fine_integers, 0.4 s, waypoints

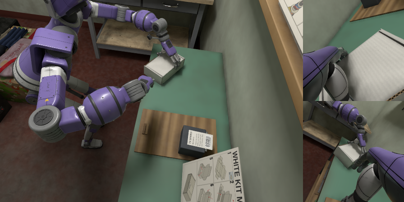R 422 -268 951, 8 16 -98, 41 89 18, 72, tips 15 3 124, 21 90 126, 4 90 125, -13 92 122. L 596 71 816, 0 1 -100, -64 77 1, 96, tips 16 36 107, 21 -125 111, 4 -125 112, -13 -122 112. Base. Camera 375 -833 1674, 9 58 -81, 99 -9 5
42186,-26784,95078,6617,30186,2670,7239,1507,295,12436,2119,9032,12561,402,9036,12509,-1254,9153,12176,59629,7145,81573,10604,-29547,-107,9600,1552,3557,10700,2134,-12468,11121,411,-12508,11191,-1282,-12232,11212,0,0,0

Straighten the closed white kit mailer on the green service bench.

42223,-26774,95057,6617,30192,2675,7268,1520,266,12434,2099,9067,12561,406,8973,12512,-1255,9135,12177,60803,6345,81410,5575,-30930,33,9600,1356,3142,10970,2242,-12172,11303,413,-12511,11184,-1259,-12030,11313,1,0,0
